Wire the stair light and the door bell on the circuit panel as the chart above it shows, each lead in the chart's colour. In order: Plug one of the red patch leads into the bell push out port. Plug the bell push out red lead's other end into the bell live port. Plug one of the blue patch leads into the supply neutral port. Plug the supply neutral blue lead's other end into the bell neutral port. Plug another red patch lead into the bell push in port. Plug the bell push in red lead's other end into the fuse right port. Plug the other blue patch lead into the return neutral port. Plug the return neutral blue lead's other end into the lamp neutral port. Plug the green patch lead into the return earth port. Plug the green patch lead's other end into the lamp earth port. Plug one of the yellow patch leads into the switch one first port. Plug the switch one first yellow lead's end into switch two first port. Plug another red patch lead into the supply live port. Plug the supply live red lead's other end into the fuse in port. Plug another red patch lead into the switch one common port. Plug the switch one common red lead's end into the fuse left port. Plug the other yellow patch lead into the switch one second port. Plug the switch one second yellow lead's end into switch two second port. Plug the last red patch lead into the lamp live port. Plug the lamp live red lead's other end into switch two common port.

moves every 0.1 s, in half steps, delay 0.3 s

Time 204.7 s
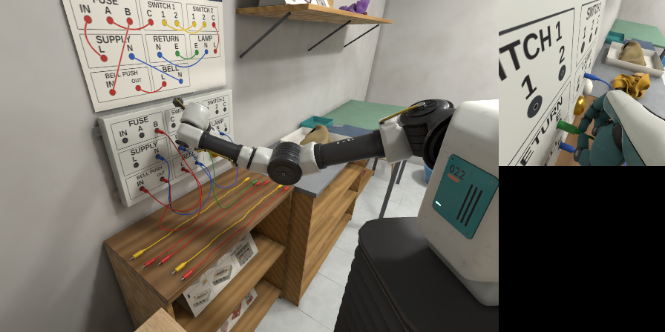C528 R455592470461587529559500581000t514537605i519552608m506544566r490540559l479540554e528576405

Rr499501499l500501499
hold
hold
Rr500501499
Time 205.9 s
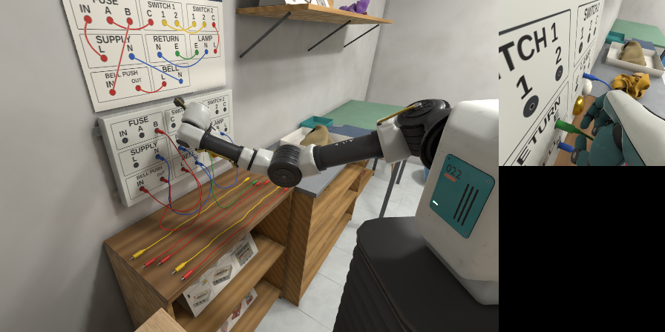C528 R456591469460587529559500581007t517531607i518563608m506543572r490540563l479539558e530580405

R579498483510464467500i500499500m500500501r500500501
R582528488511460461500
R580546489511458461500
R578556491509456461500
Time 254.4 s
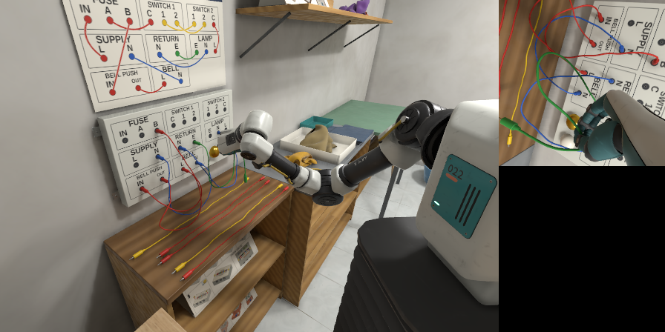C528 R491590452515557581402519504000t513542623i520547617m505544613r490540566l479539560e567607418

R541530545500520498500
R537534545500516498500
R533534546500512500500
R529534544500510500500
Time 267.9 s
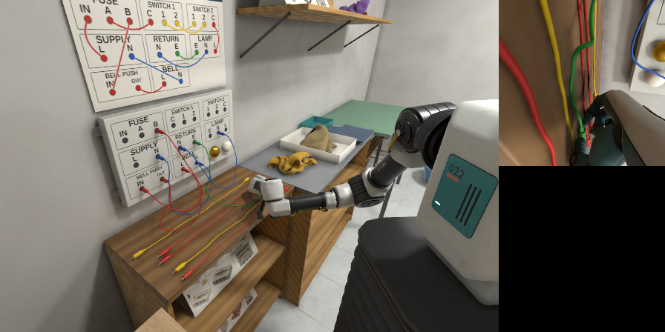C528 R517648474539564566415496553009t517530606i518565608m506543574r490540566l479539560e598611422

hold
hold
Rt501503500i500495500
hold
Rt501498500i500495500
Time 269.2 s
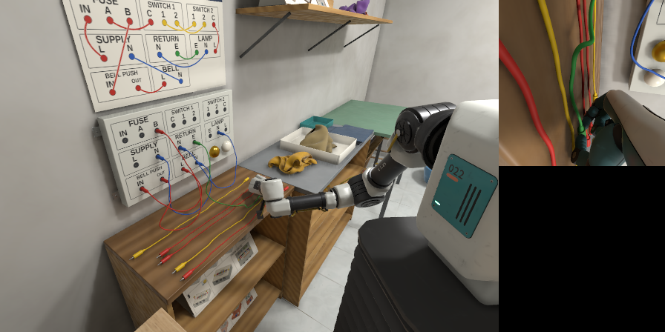C528 R517648474539564566415496553002t517534606i518557608m507543571r490540563l479539557e598611422

R487406492500490496500t500502499i500497499m500500497l500501498
R471392487499478492500m500501498r500501498
R456384483499468488500
R442380481498460484500r499502500
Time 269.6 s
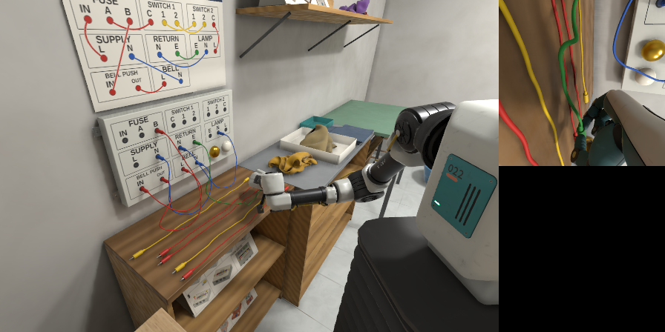C528 R517640474539564566415496553002t518534606i518557608m507544568r490540561l479539555e599608426

R434386482498456482500
R427388483500452482500i501497498m500500501l500500501
R425394487500448484500t501503499i501496498r500500499
R425400491498446484500t501504498m500500499r500501498l500501499
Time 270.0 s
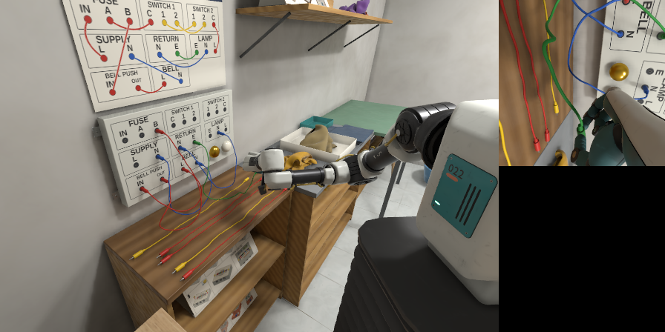C528 R508618472529562573406504534002t518534606i518557608m507544566r490541559l479540553e595598437

R426410497498446486500t501505498i501495497m500500498
R429422504495446487500m500500497r500501498l500501498
R432440512495444487500t500506497i501494497r500501498
R437456519495444489500m500501498
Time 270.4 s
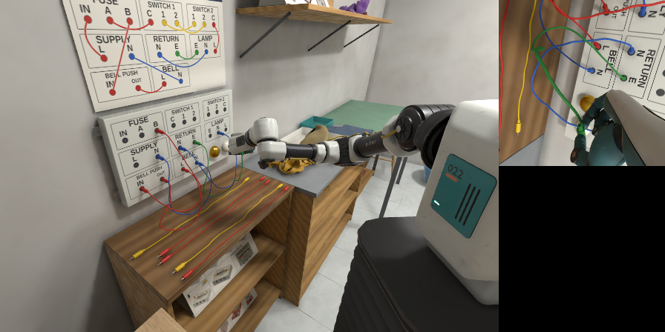C528 R493596470510560580401516500002t518534606i519557608m507544566r490542559l478541554e586585446

R447474524495444493500t500507497i501493497l500500499
R458488527495442495500
R476506531496444496500
R496524534498448498500
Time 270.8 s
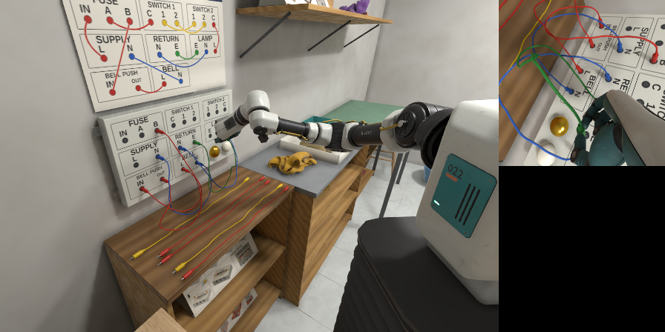C528 R478584473485562577411525463002t518534606i519557608m507545563r490543556l478542552e580574451

R505532539498458500500
R504522555502476504500
R495516562503490506500
R480514536502496502500t501505498i501495497
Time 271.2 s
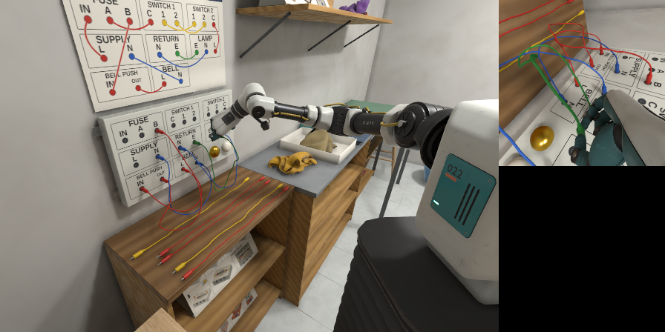C528 R472586478459565565433527431002t517534606i519557608m507545563r490543556l478541551e584559456

R470514500500496500500t501504498i501496497m500499501l501500501
R476506485t501505498i501495497
Rt501504498i501496497
R502496496t500503499i500497498m500500502r500499501
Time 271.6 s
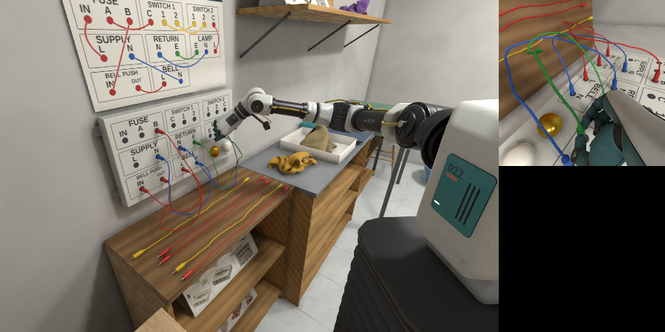C528 R469590488450563559441525423002t518534606i519557608m507545563r490543556l478541551e578567453

Rr500499502l500499502
Rm500500502r500499502
Rm500500502r500499502
hold
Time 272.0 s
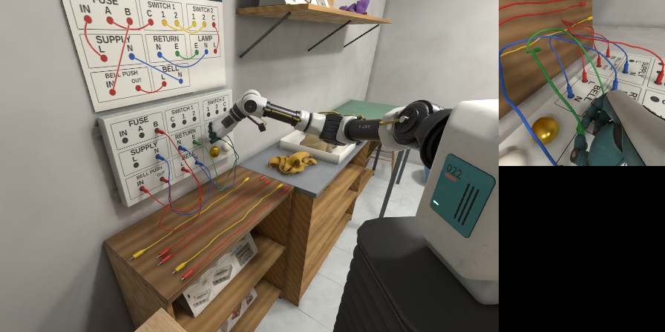C528 R466591487450563559442526423002t518534606i519557608m507544564r490543556l478541552e576569452

R502496500500500498500t500504498i501496498
R500496504498498496500i501495498m500500499r500501499
R493496505496494496500t500505498l501501499
R492496503m500500498r500501498
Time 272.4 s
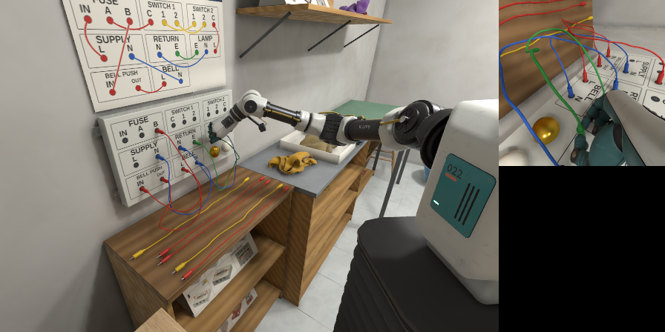C528 R467591487450563559441526423002t518534607i518557608m507544566r490541559l478540553e576569452

R492496501
R496496502
R496496502
R496496504i501495497m500500499l500500499
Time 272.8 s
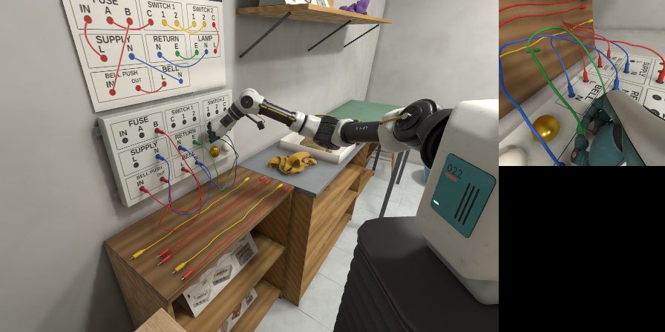C528 R465591488450565557444526421002t517534606i519557608m507544565r490543558l479541553e571571449

R496496502
R498496502t500506497i501494497r500500499
Rt500508497i501493497m500501499
Rt500509496i501493496
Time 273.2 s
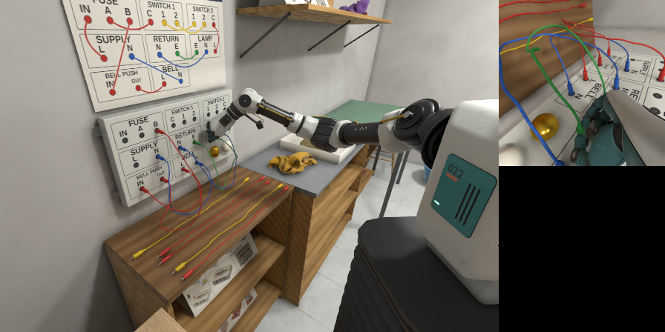C528 R464591489450565557444526421002t518534607i519557608m507544564r490543557l478541552e568572448

Ri502492496
Rt501511495i502491495
R498496502498498498500t502516491i503486491
R494496503496496496500t502519489i503483489
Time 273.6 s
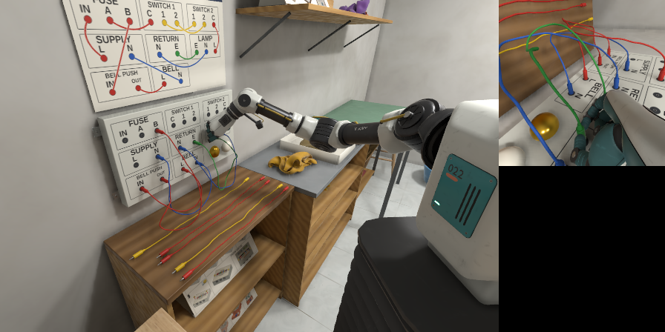C528 R464591489450565557444526421003t518534607i519557608m507545563r490543557l478541551e568572448

R492496503
R492498503t502520488
R492498503t501520488
R491498505
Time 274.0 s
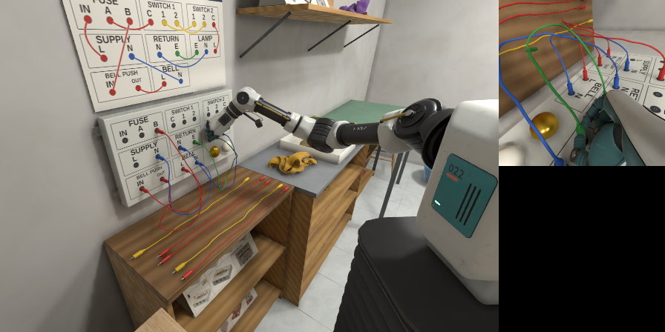C528 R463591490450567555446526420002t519534607i519556608m507545563r490543557l478541551e565572446

R489498507
R489498507
R489500507
hold
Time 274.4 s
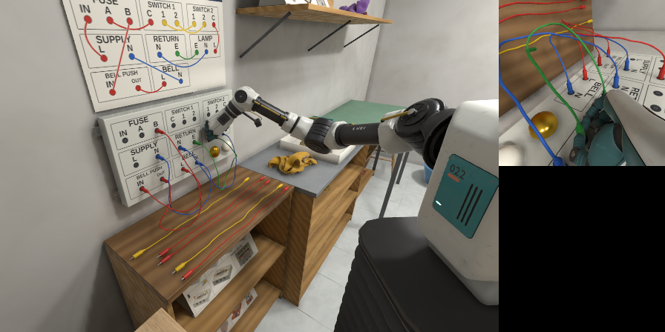C528 R463591490450567555446526420002t519534607i519556608m507545563r490543557l478541551e562572445

hold
hold
R498500500500498500500t500514493i503488493
R500498496t500504498i501496498
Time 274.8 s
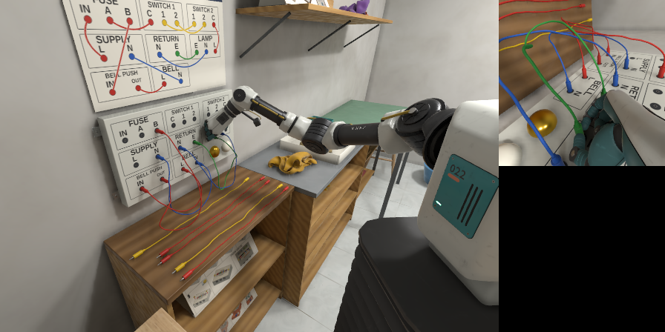C528 R462590491450567555446526420002t520534606i519556608m507545563r490543557l478541551e560572444

Rt500499500i500501500
R500498496t500496501i499503500
R511500491
R520502484i500503500
R528500481t500499499
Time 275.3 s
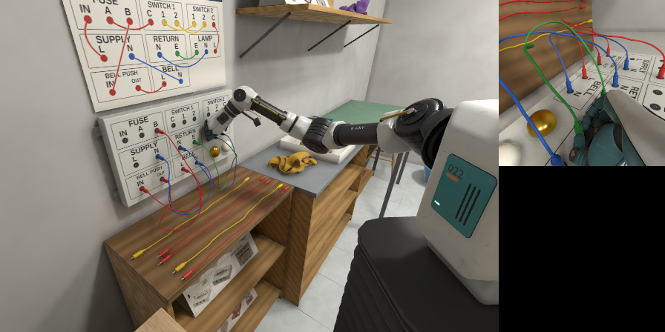C528 R462590491450567555447526419002t520534606i519556607m507545563r490543557l478541551e561572445

R527500479t500501499i500502500m500499502r500499501l500499501
R518498486t499502499m500499504r500498502l500499502
R507498493m500499507r500499504l500499503
Rm500499507r500499503
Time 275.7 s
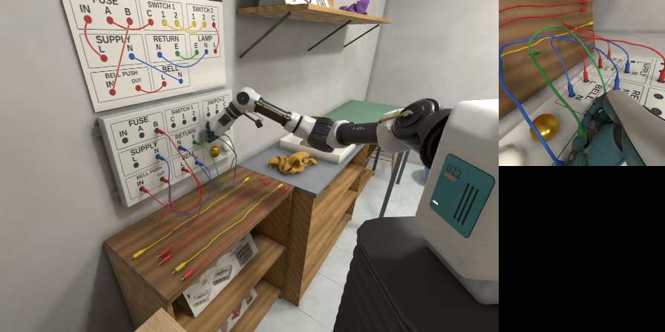C528 R465591488450567555447526419008t520530607i518560608m507545563r490543557l478541551e570571449

Rt499500500m500500506l501499505
Rm500500504r500501504
Rr500501504l501499504
R504496496l500500502
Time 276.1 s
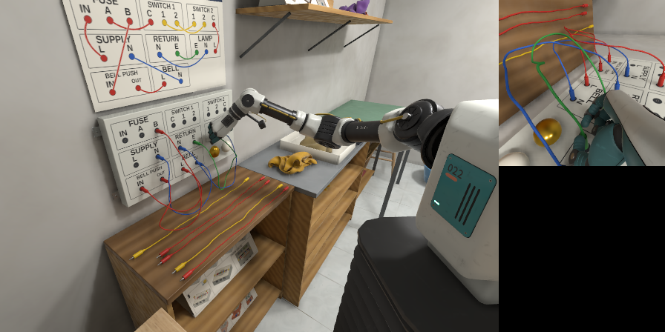C528 R467592487450567555447526419006t519532606i518561608m507544570r490541560l478540554e572570450

R506496497r499500502
Rm499500501
Rr500499501
Rm500500501
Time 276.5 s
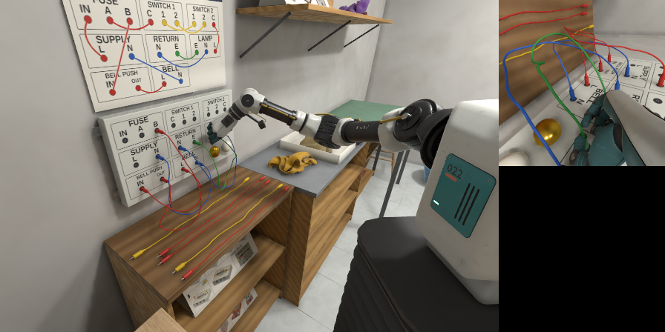C528 R467592487450567555447526419006t518532606i518561608m507544573r490541564l479539559e572570450

Rr500499501
R502494496
Rt499505500i500495500
hold
Rt500504500i501495500
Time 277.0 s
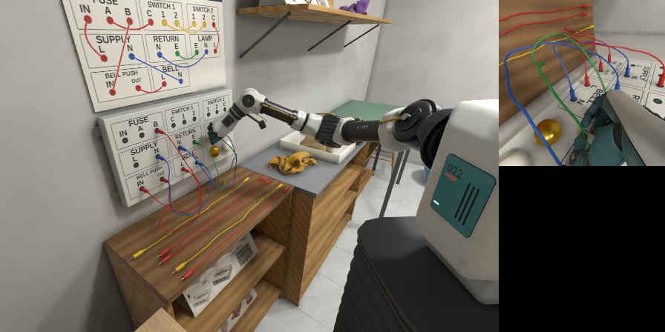C528 R467592487450567555447526419006t518532606i518561608m506544574r490540566l479539559e572570450

Rt500502500i500495500
Rt500497500i500495500
Ri500495500
Rt500501498i500498498m500500499
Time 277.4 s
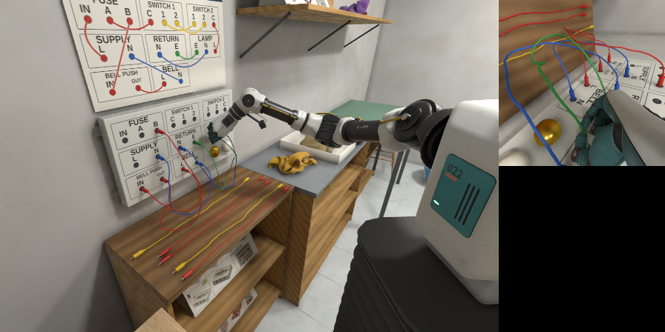C528 R467592487450567555447526419000t517536606i519556608m507544574r490540566l479539559e573570450

Rt501505498i501497497m500500497r500500497l500500498
Rt501508497i501496496l501500497
Rt501508497i501493496m500500497r500500497
R500496500m500500497r500500497l501501497
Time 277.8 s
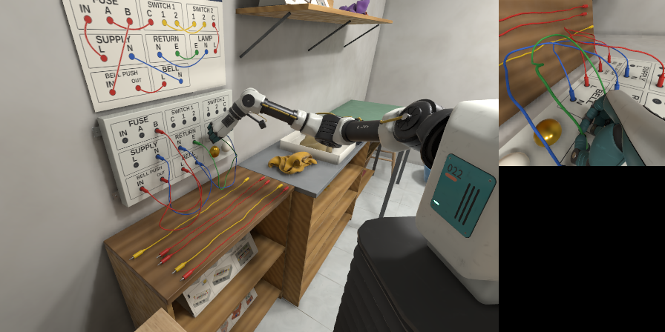C528 R467592487450567555447526419000t517535606i519553607m507544573r490540565l478539559e573570450

R496498504t501508496m500500497
R491498505m500500497r500500497l500500498
R489500507m500500497r500501497l500500498
R489500509
